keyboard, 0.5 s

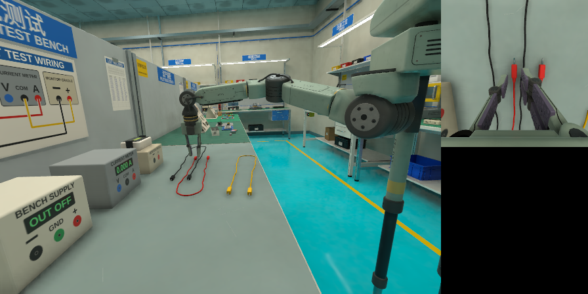R -131 224 913, 1 99 17, 100 0 -3, 25. Base. Camera 265, -1 22 98, 100 5 0

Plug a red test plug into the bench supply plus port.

> f13 w3 x2
